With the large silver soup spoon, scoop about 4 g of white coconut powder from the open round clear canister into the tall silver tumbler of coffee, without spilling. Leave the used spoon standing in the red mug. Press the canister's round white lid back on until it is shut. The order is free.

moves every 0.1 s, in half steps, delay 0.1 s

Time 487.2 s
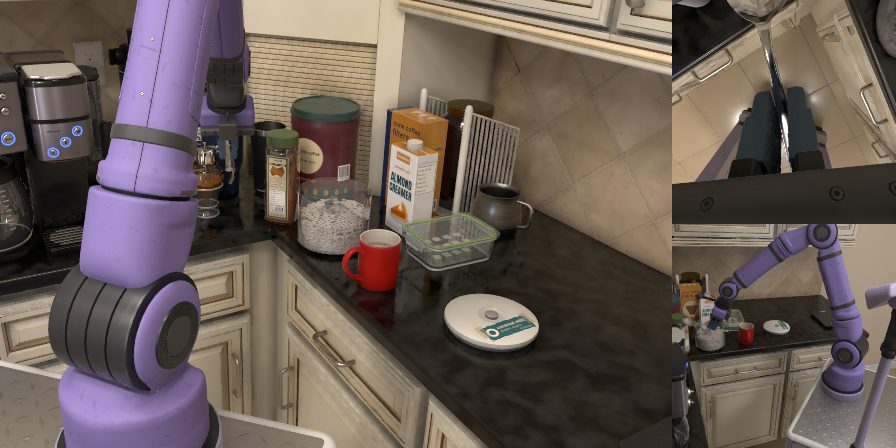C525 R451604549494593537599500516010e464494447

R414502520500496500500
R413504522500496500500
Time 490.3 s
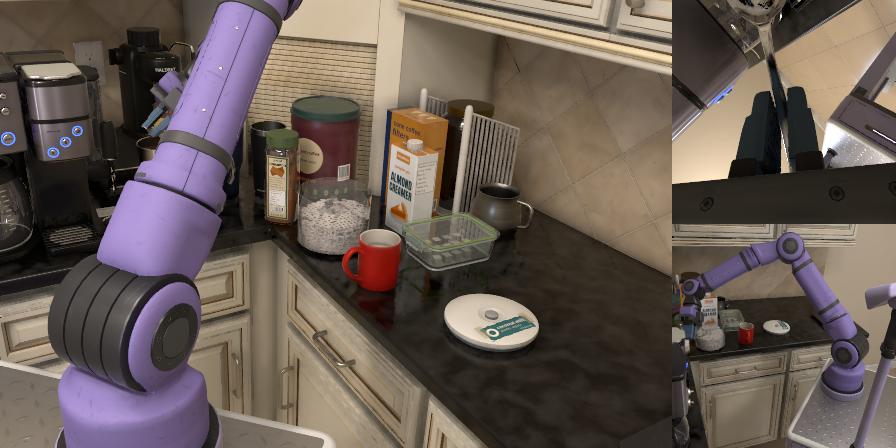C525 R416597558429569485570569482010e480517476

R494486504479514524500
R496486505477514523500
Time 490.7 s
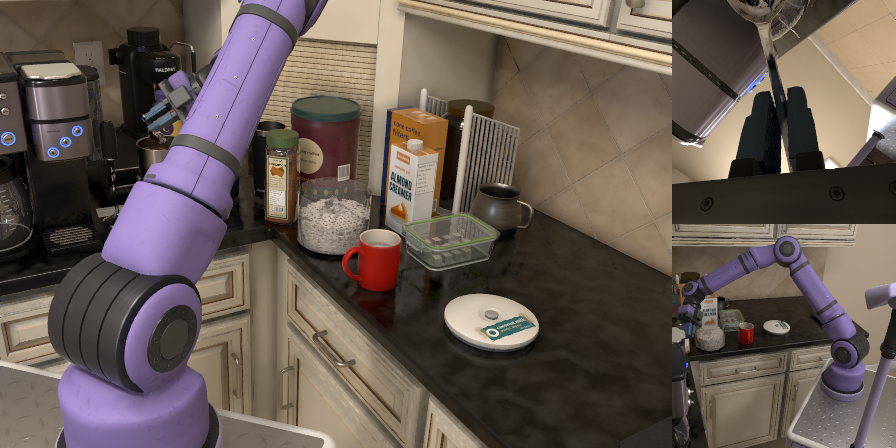C525 R415594559416552483554575462010e486522479

R495490507479520522500
R497490508478520520500e530520505
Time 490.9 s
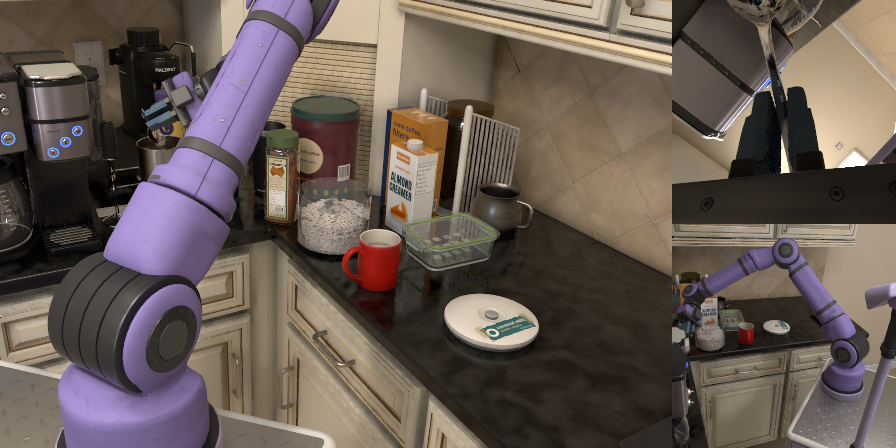C525 R414593560411543484545576453010e489524480

R495490507478520520500
R497490508481520519500
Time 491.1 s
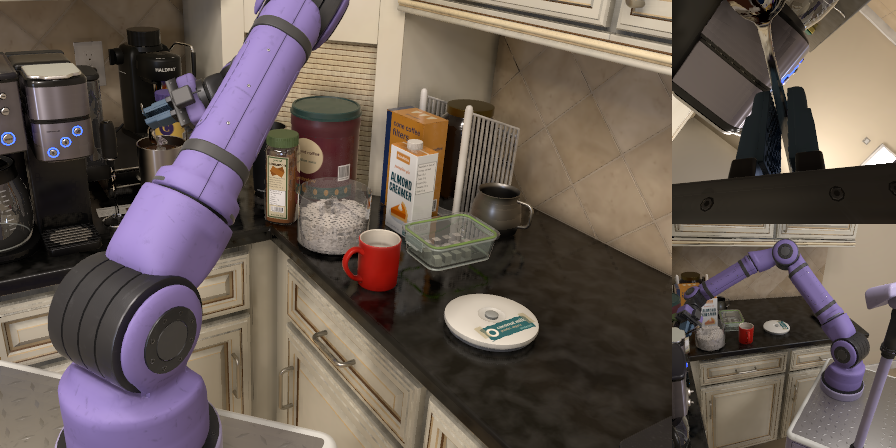C525 R414592561407535488535574443010e492526480

R495492507484516514500
R499494504490510511500
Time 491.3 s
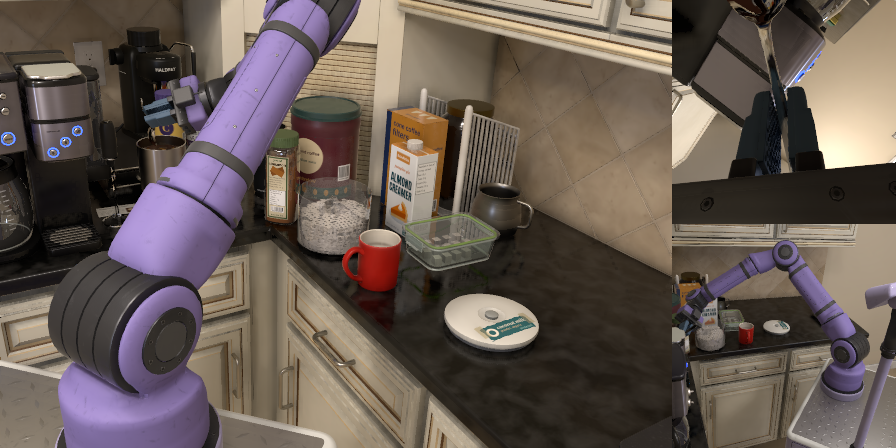C525 R414591562404527492526572435010e494528480

R497496501495506507500
hold
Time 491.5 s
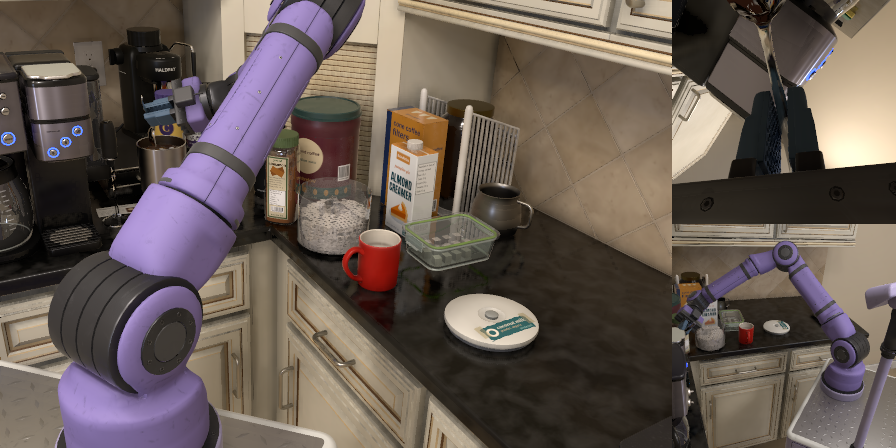C525 R414591563403523495520570431010e496529480

R499496497
hold
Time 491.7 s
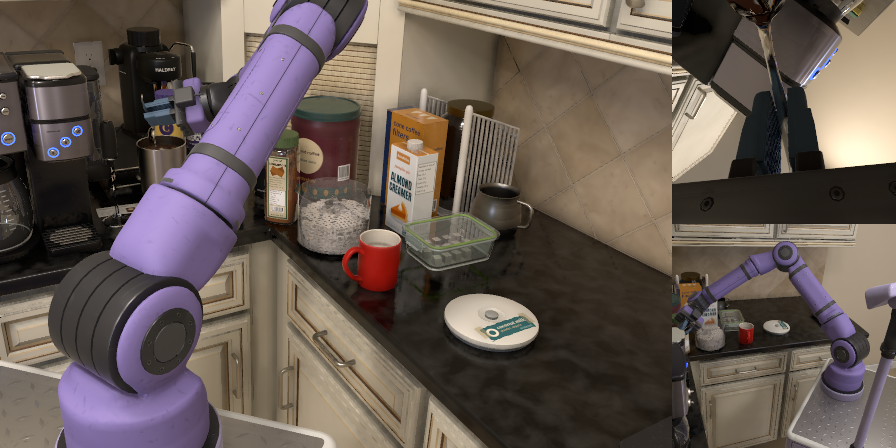C525 R414591563402522496518570431010e496529480

hold
hold
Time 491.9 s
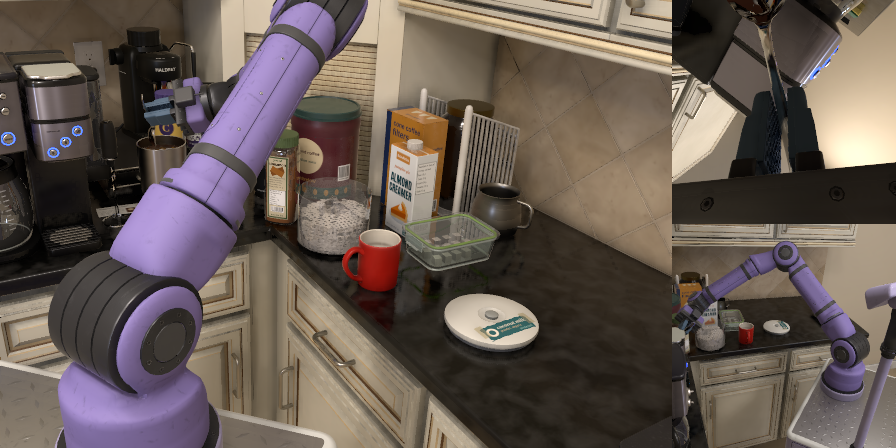C525 R414591563403522496518570431010e496529480

R496498499
hold
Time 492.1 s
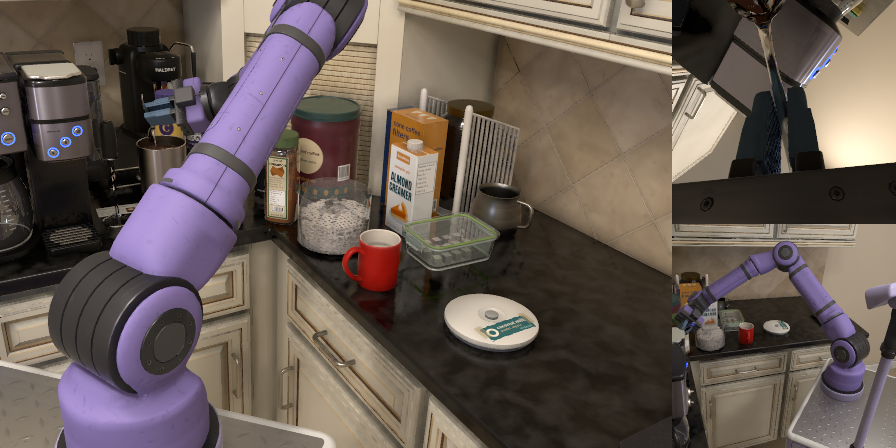C525 R414591563403522496518570431010e496529480

R497498497
hold
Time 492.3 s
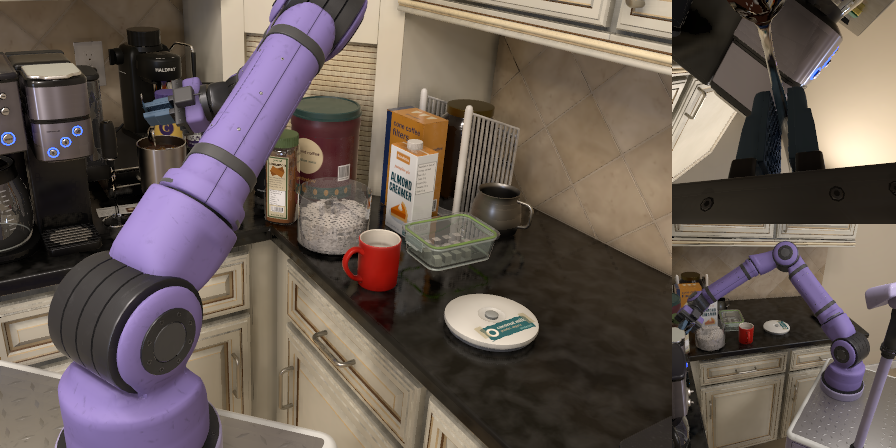C525 R413591563403522496518570431010e496529480

hold
hold
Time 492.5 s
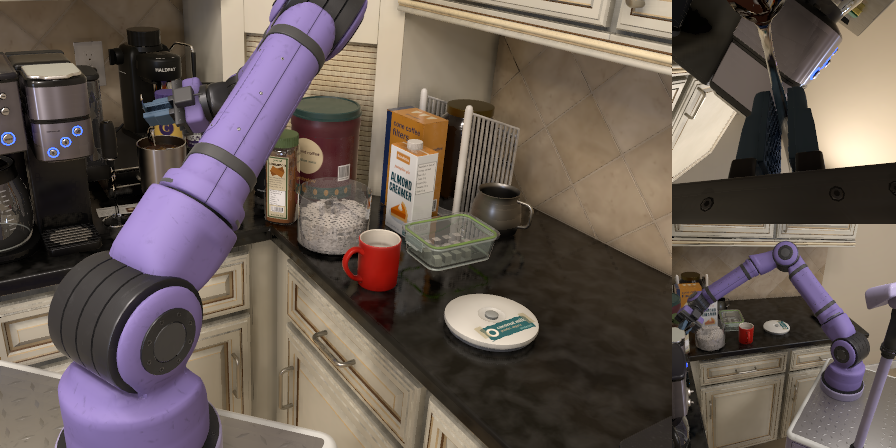C525 R413591563403522496518570431010e496529480

hold
R505476487
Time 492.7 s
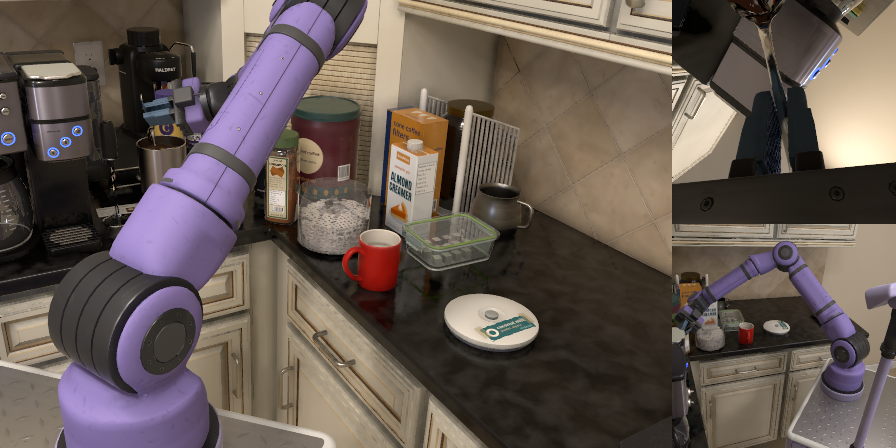C525 R413591563403522496518570431010e496529480

R514452473
R535428457497500497500
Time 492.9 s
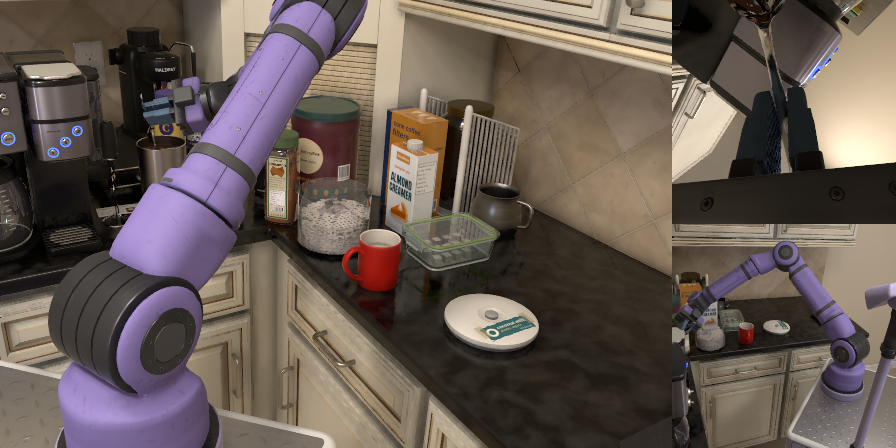C525 R414589562402522496518570431010e496528479

R556418446493500495500
R577422440490500492500
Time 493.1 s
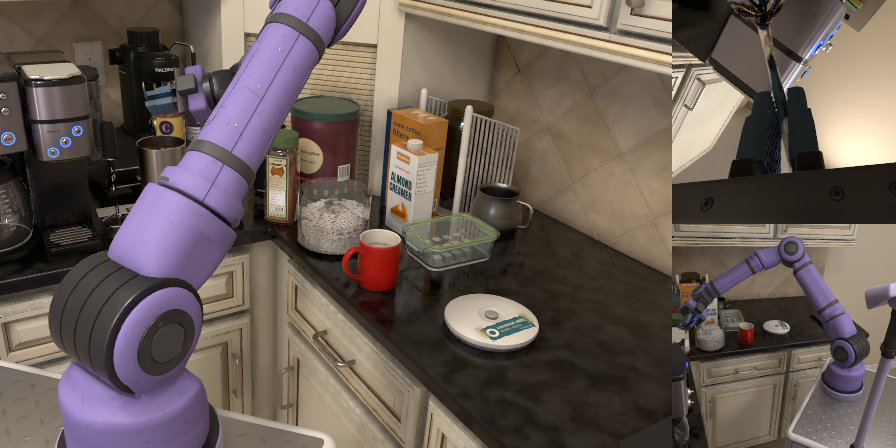C525 R417582558403523496519569430010e496521473

R594434440484502490500
R609452446481502489500
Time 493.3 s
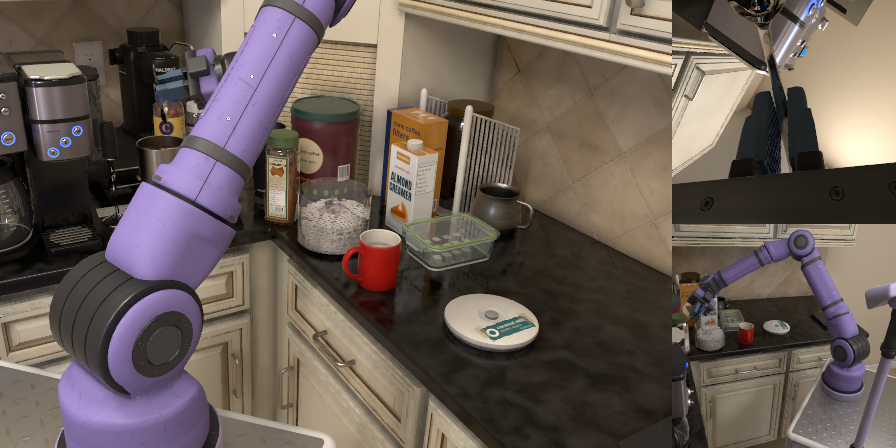C525 R425573552403525496521566428010e496514464

R616468448481500489500
R619484452481500489500
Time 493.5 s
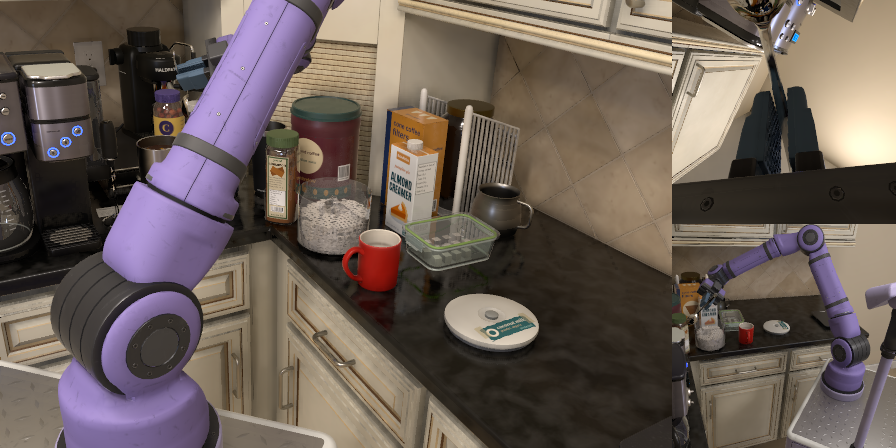C525 R437568546405529495522560423010e496508455

R623494453481502487500
R624504457481502487500
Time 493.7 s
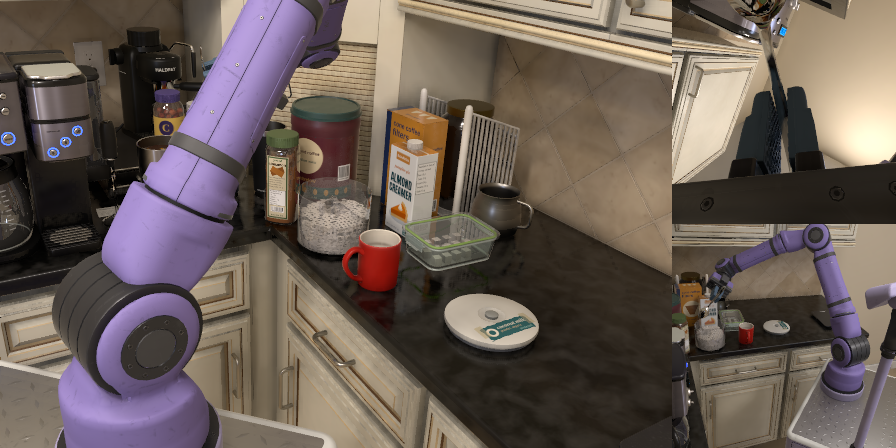C525 R450566541406533493525553419010e497506450

R625514460481502487500e533508480
R624524462479502486500
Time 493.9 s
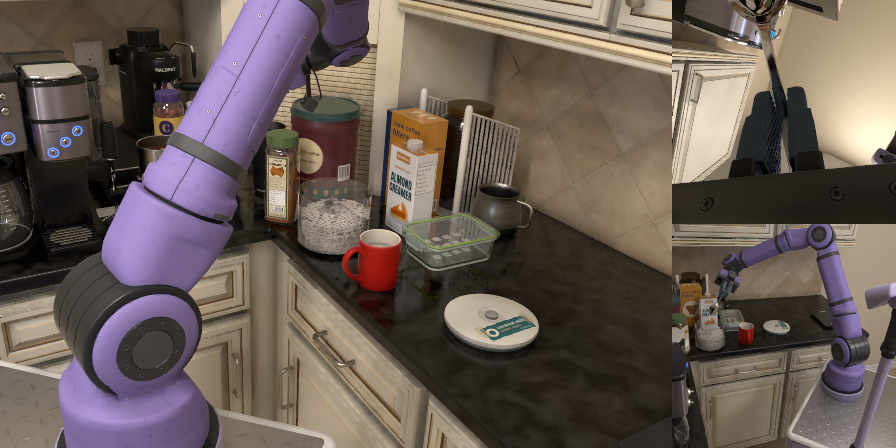C525 R463566536408537492526546415010e498505446

R624534464479502486500
R621542465479500486500
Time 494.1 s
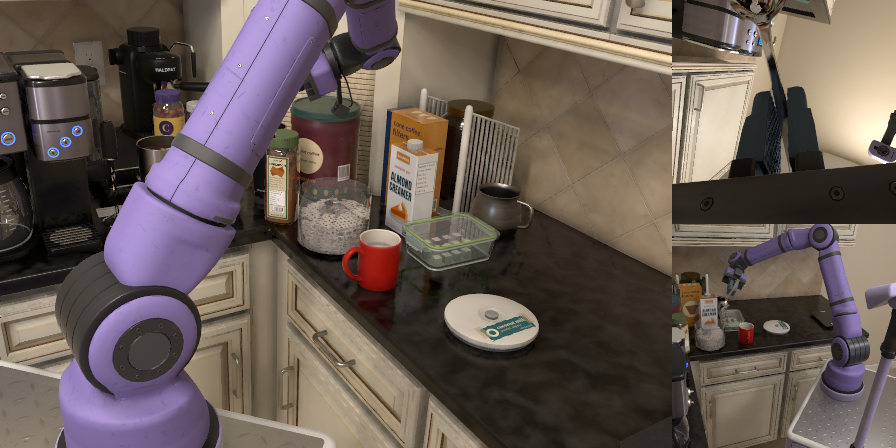C525 R477569533409541490527538412010e502506444

R618552468481500487500
R612564472481502487500
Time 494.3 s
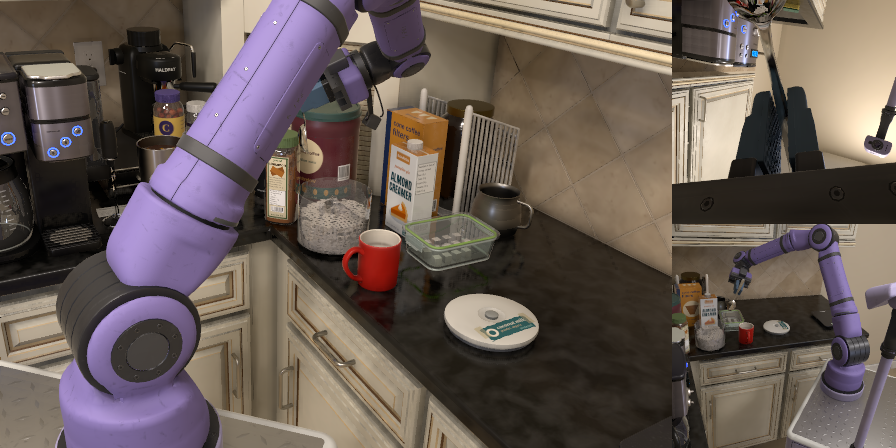C525 R490573529411544487529530409010e506509444

R604576476481502489500
R589588477486502491500e555554518
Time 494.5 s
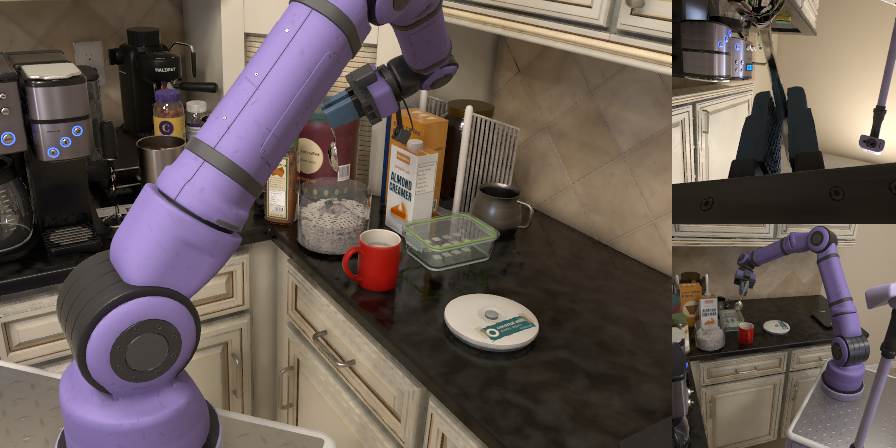C525 R503580526413547484529523407010e511512446

R571592481492500493500
R546578485
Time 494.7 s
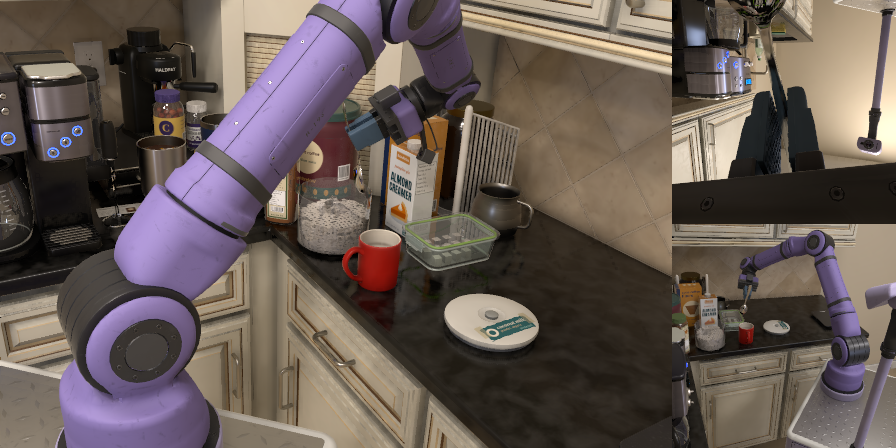C525 R513589524415549482529516406010e517518447

R522556491
R506528494
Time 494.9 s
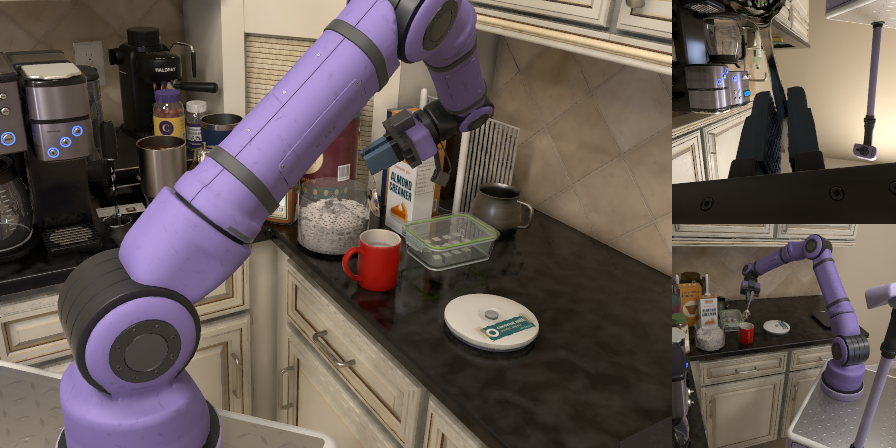C525 R518598522415550481529514405010e521523449

hold
R498498499
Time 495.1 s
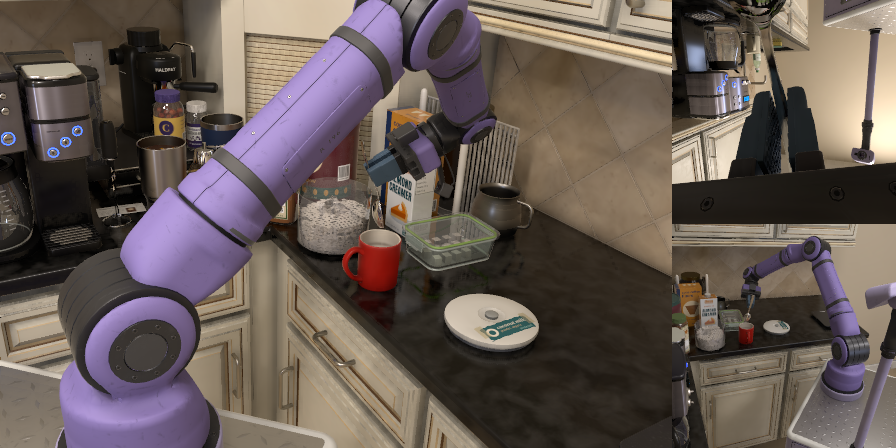C525 R520602522415550481529514405010e523525450

hold
hold
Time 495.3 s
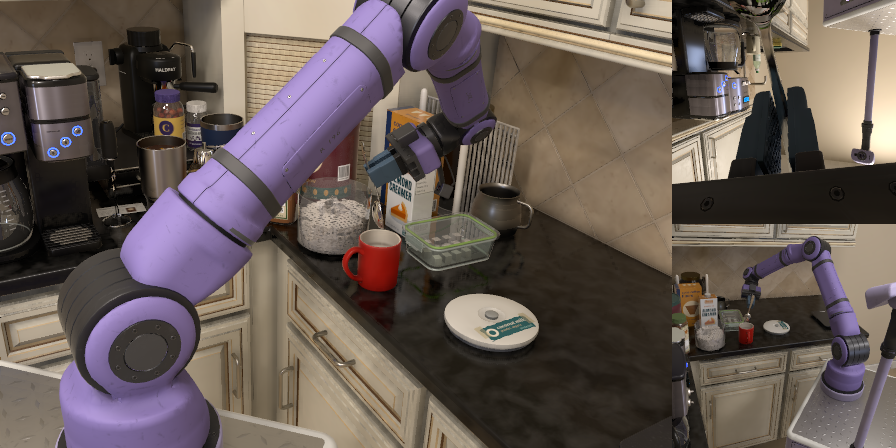C525 R520602522416550481529514406010e523525450

hold
R496496499
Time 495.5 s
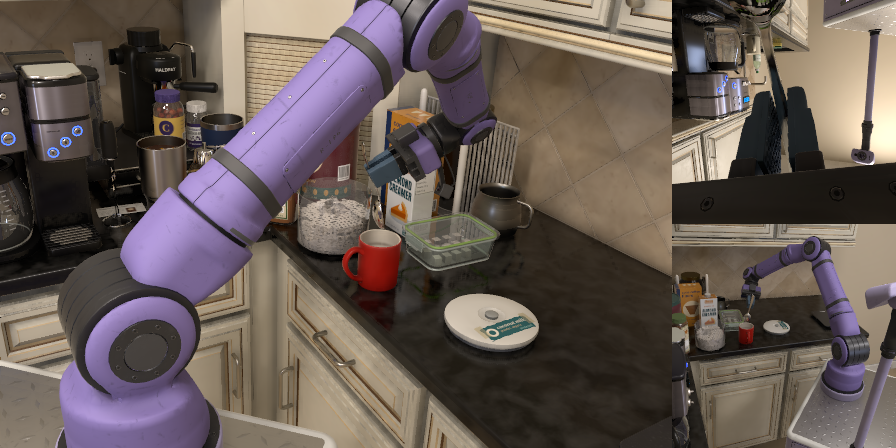C525 R520603522416550481529514406010e523525450

hold
hold
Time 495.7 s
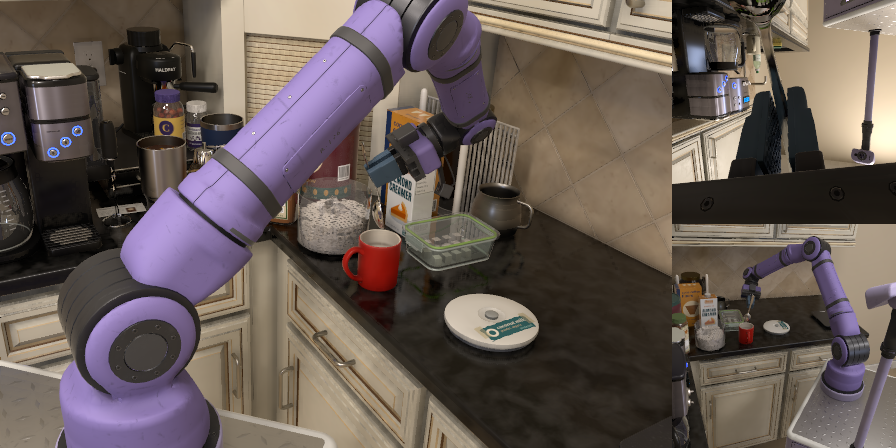C525 R520602522416550481529514406010e523525450

hold
R498520499
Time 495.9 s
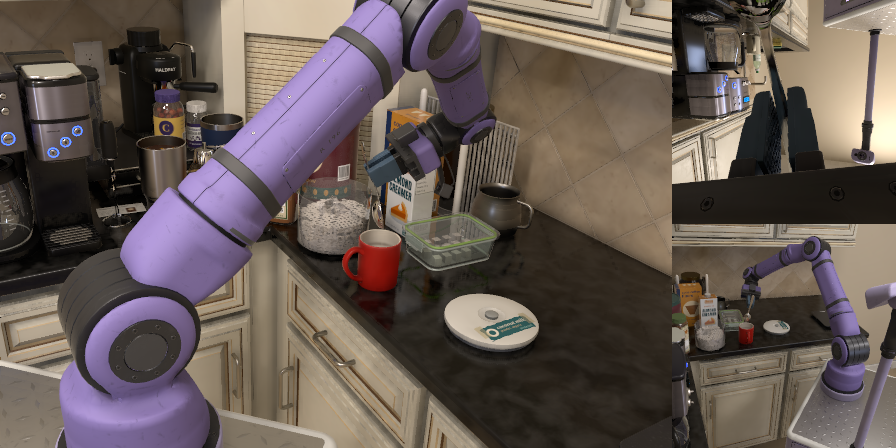C525 R520602522416550481529514406010e523525450

R501544503
R503562503
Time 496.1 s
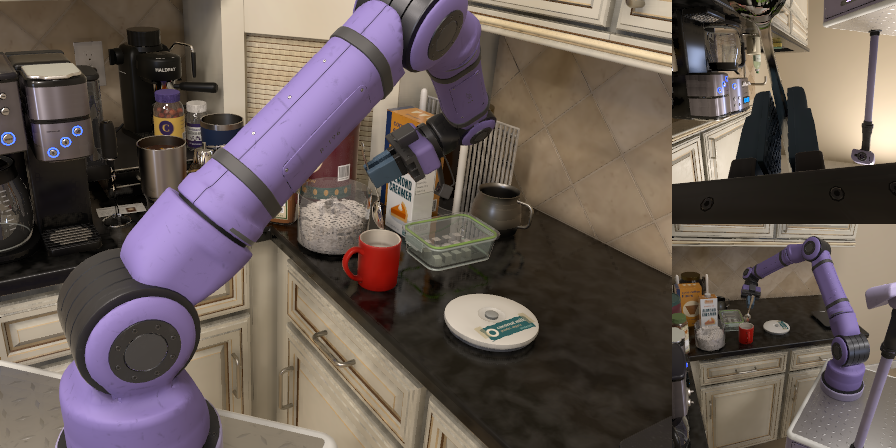C525 R520604522416550481529514406010e523525450

R503570503
R503570503
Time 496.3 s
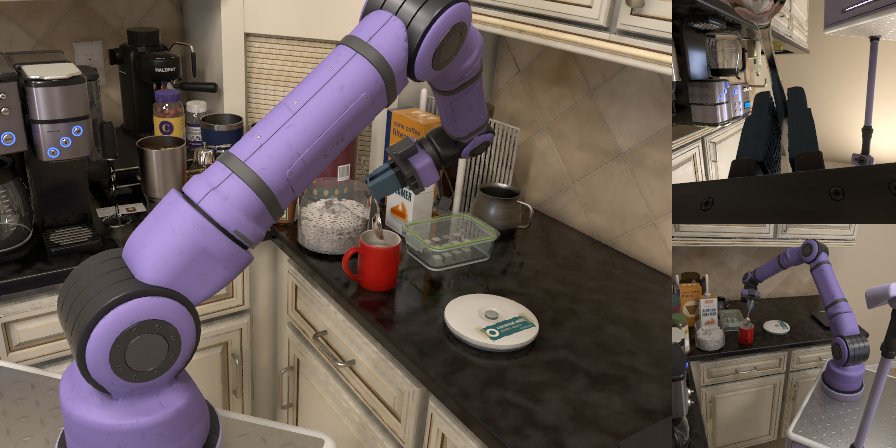C525 R520611523415550481529514405010e525529453

R501564503
R499546502e519532511
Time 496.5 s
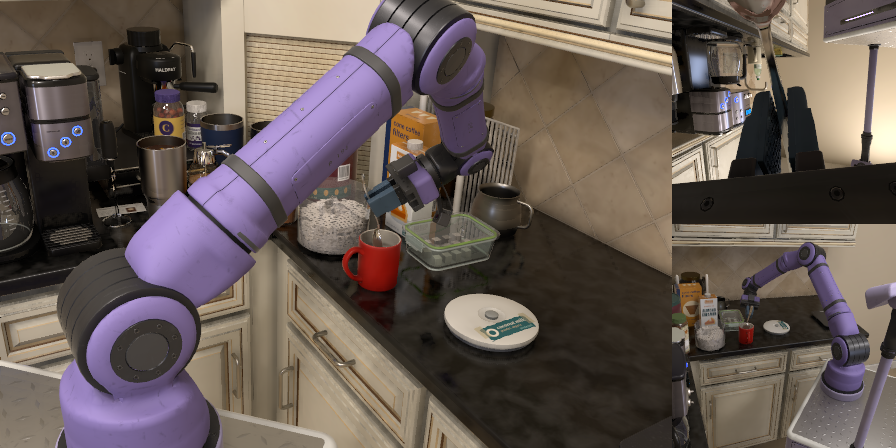C525 R521619523415550481529514405010e528534455

R500532500
R502522501
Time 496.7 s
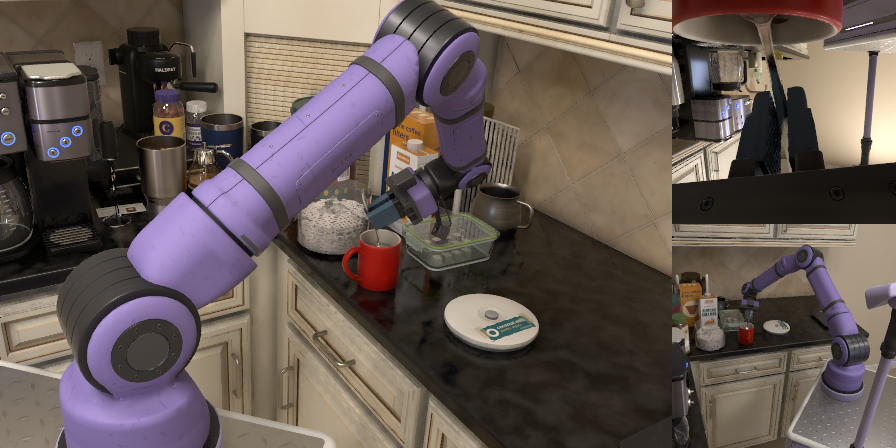C525 R521625524415550481529514405010e530537456

R497520501500500500517
R498510499
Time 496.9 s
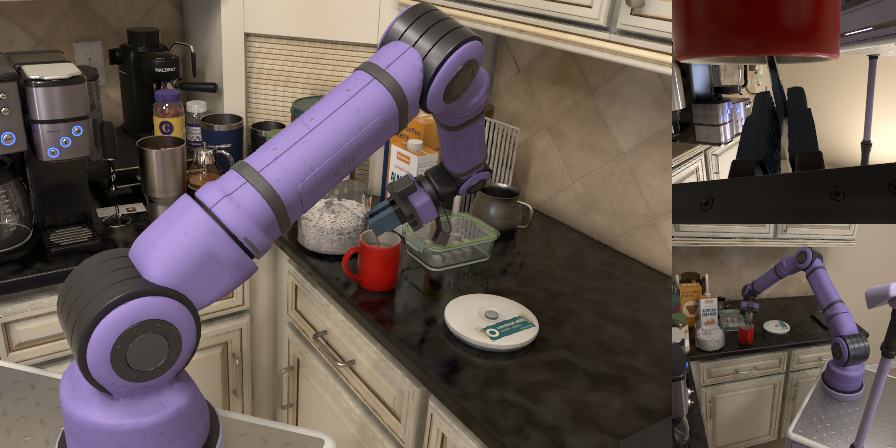C525 R521628524416550482529514405010e531539457

hold
hold
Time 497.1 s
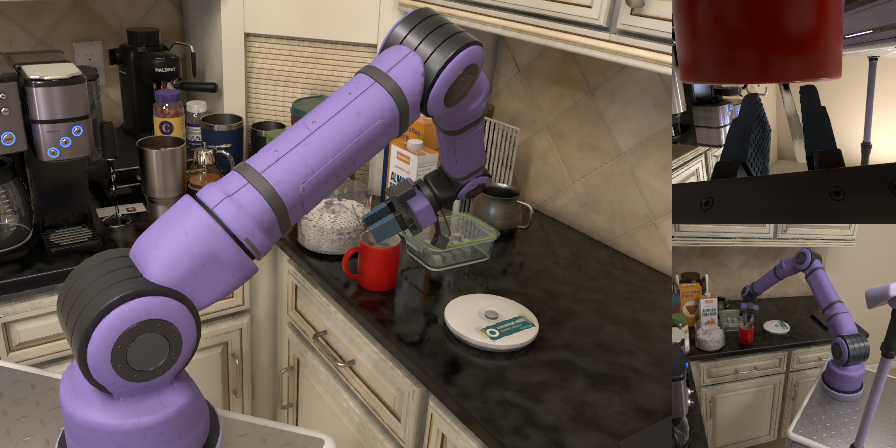C525 R521629524415550481529514405027e531540457

hold
hold
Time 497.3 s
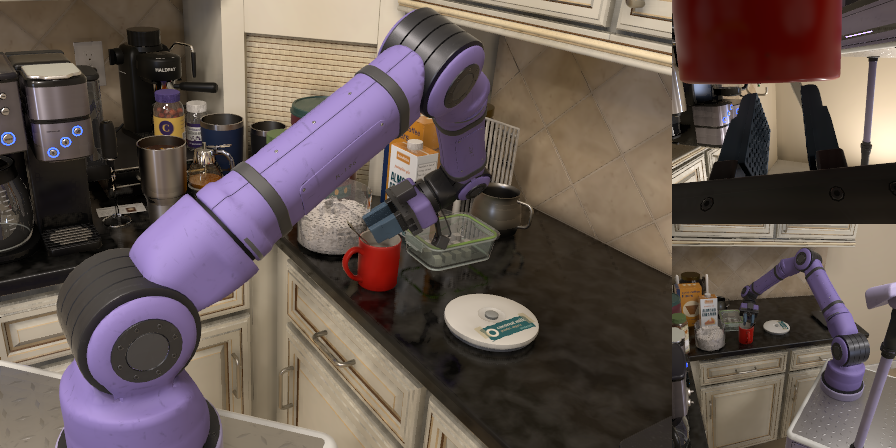C525 R522629524415550481529514405027e531540457

R517484500500500500511
R539470499501498496500
